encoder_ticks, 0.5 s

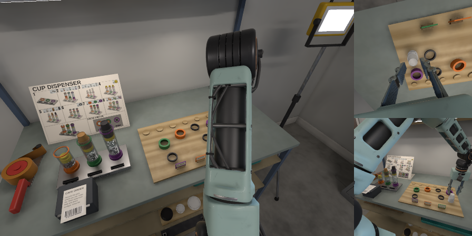R joints 23 43 -23 86 27 51 -61, 509 -345 106, 13 1 -99, -8 100 0, 48. Torso joints 396. Base. Camera -1 104 691, 71 -27 -65, -36 -93 0
2311,2541,1791,3026,2354,2623,1359,48,396,0,0,2048

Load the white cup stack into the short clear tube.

2317,2563,1803,3032,2363,2593,1350,48,396,0,0,2048
